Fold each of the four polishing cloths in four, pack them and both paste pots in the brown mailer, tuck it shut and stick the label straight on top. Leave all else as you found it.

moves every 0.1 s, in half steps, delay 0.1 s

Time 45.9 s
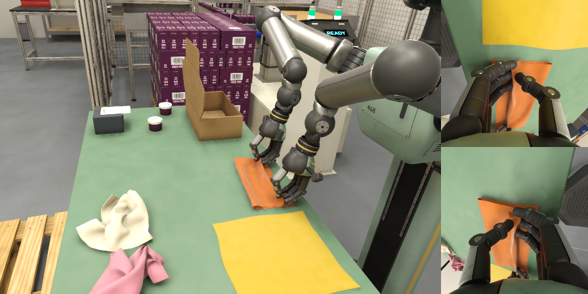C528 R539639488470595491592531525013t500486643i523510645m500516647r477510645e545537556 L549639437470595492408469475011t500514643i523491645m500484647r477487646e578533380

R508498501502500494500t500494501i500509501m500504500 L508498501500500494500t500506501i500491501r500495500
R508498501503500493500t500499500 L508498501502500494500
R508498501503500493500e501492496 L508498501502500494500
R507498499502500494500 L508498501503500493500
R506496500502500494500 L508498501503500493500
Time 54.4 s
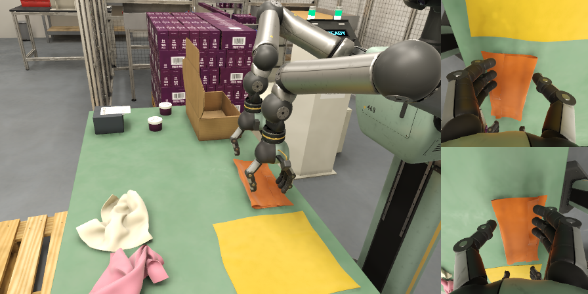C528 R527630485501600500598499519064t500458645i523540647m500539647r477540647e545532552 L536630436501600500402501481064t500542645i523460646m500460646r477460646e578532380

R465496497501496503500 L470496494499498502500
R475498498 L480498496
L492498499
hold
hold
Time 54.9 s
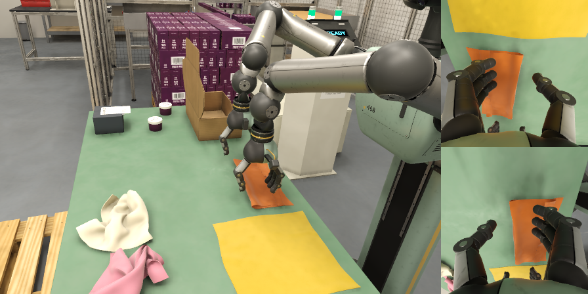C528 R520630485500600500598500521064t500458645i523540647m500539647r477540647e544532549 L529630436500600500402500479064t500542645i523460646m500460646r477460646e577533383

hold
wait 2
R503498499 Lt500503501i500493501m500496501r500494501
Lt500512503i500479501m500486503r500480501
Lt500522503i500458495m500475502r500458495
Lt500530499i500453488m500472499r500452488
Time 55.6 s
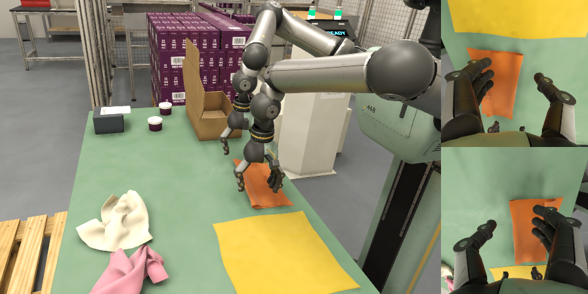C528 R520630485500600500598500521064t500458645i523540647m500539647r477540647e544532549 L530630436500600500402500479078t500548647i523447648m500452649r477448648e577533383

Lt500523498i500464486m500479497r500458482
Li500480489r500478487
Lt500507498i500490494r500489491
Lt500503499i500494495
Li500495496m500499500
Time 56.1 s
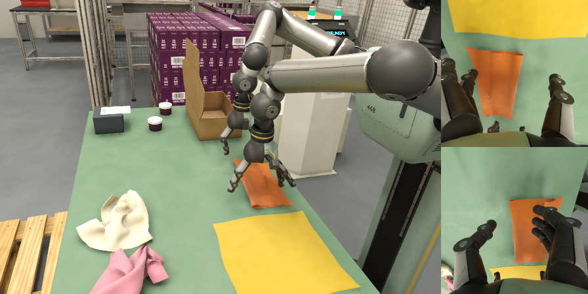C528 R520630485500600500598500521064t500458645i523540647m500539647r477540647e544532549 L529630436500600500402500479126t500575645i523400632m500427646r477399630e577533383

Rt500497501i500507501m500504501r500507501
Rt500487503i500526500m500514502r500526500
Rt500478502i500548492m500526501r500548492 Li500496496
Rt500473500i500546488m500529499r500546488
Rt500476497i500536483m500522497r500536483
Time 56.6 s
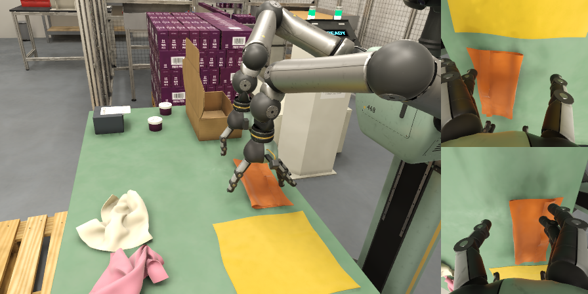C528 R520630485500600500598500521106t500439648i523582643m500563649r477582642e544532549 L529630436500600500402500479126t500576645i523401632m500426646r477398629e577533383

Rt500486497r500519488
Rt500493498i500511491r500511492
Ri500505496
Rt500499499i500503498m500499500 Lt500499500i500496497m500501500
Rt500504499m500495500 L503500499t500495500m500505500
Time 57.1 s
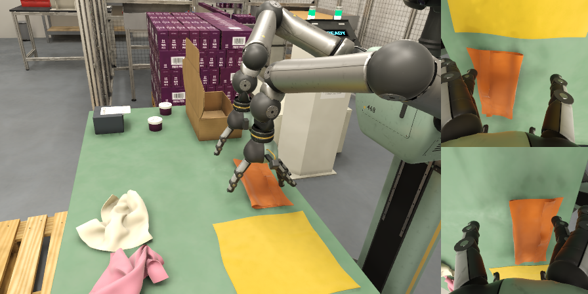C528 R520630485500600500598500521126t500425645i523602630m500574646r477603629e544532549 L529630436500600500402500479126t500576645i523401632m500426646r477398629e577533383

R502500501t500508500m500492500 Lt500492500m500508500
R500502500t500510500m500490500 L501502496t500490500m500510500
R500504500501500498500t500511500m500490500 L500502494t500490500m500510500
R502504501t500509500m500489500 L500504494501502498500t500491500m500510500
R501502503t500507500m500489500 L501504496t500493500m500511500e498500506
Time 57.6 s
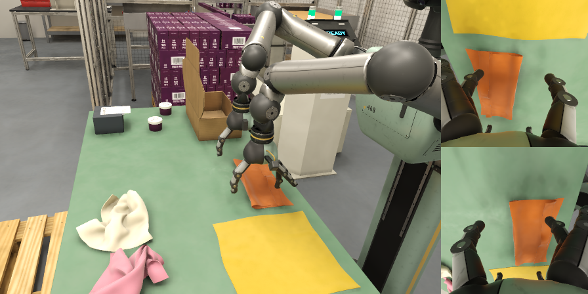C528 R520631485501600500598499521106t500437645i523602629m500561647r477603629e544532549 L529630435500600500402500480107t500564646i523397629m500439647r477398629e577533383

R499502502t500506500m500489500 L501504498t500494499m500511500
R499504502501500498500t500506500m500489500 L501502498t500494499m500511500
R502504501t500507499m500489500 L501502496501500498500t500493499m500511500
R502504501t500507499m500488500 L500504494t500493500m500511500
R502504501t500508499m500488500 L501504496t500492500m500512500
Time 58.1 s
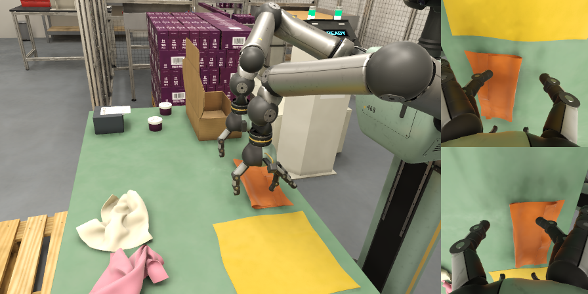C528 R519632486502600501598498521077t500447645i523602629m500542647r477603629e544533549 L529632434502600500402502480079t500553645i523397629m500457647r477398629e576534383

R502504501501500498500t500508500m500488500 L501504496500502500500t500491500m500512500
R502502501t500509500m500488500 L501504496t500491500m500512500
R500504500t500509500m500488500 L501504496501500498500t500491500m500512500
R500504500t500509500m500488500 L501504496501500498500t500491500m500512500
R502504501499500497500t500510500m500494500 L501504498t500491500m500506500
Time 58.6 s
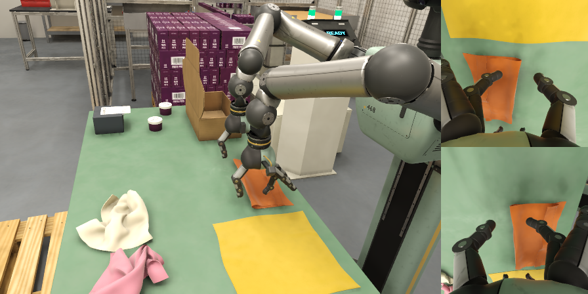C528 R519634486503600501598497521049t500459645i523602629m500525647r477603629e543534548 L528633433503600501402503481050t500542645i523397629m500474647r477398629e576535383

R502504501t500511500m500495500 L501504498500502500500t500490500m500506500
R502504501t500512500m500497500 L501504498t500489500m500504500
R502504501t500512500 L503504499501500498500t500488500
R502504501501500498500t500512500 L503504497501500498500t500487500
R501504498t500505499i500499501m500490497 L501504496t500495499i500501501m500508498r500500501
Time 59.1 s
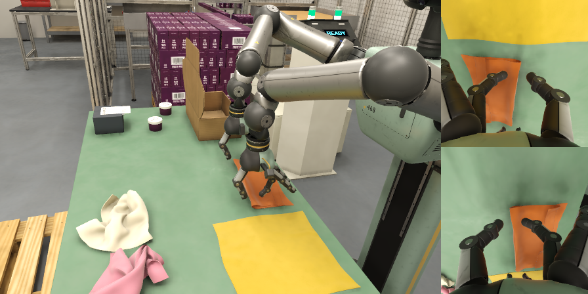C528 R519635487505600501598495521028t500474645i523602629m500520647r477603629e543535549 L528635433504600501402504482029t500527645i523397629m500480647r477398629e575536383

R501504498t500501500i500501500m500499500 L501504498500502500500i500501500m500501500
R503504499t500502500m500501500 L503504499t500498500i500501500m500499500
R504504500t500503500 L503504499501500498500t500495499m500503499
R504504500 L503504499t500488497i500502502m500515494r500503503
R503504499 L503504499t500499500i500499499m500498500r500500499
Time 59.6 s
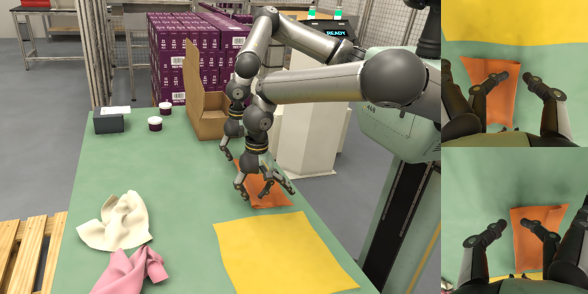C528 R519637487505600501598495521023t500478645i523602630m500518646r477603629e542536548 L528636433505600501402505483016t500521644i523399630m500487645r477398630e575537384

R503504499 L504504500t500500501i500499500r500499499
R503504499 L504506500i500498499
R502504501 L503506499
R502504501 L503504499
R503504499 L503504499
